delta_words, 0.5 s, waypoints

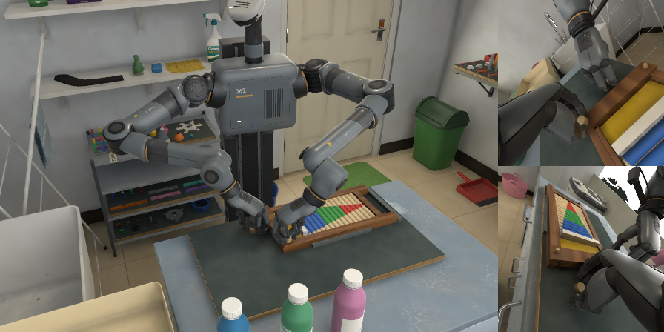R -8 834 1019, 0 100 -1, 96 0 -28, 30, tips 17 23 124, 26 69 125, 6 69 125, -13 41 67. L 94 796 929, -1 100 -1, 98 1 22, 16, tips 16 -31 123, 25 -64 124, 6 -64 125, -14 -43 56. Base. Camera 1748, -1 52 86, 100 2 0

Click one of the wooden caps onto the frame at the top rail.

R left 2 down 3 away 1 tipaway 0 open 1t499499500i500502500m500502499r500500500 L up 20 near 1 ccw 1 open 7t500504500i500498500m500497500r500503508 B500500500
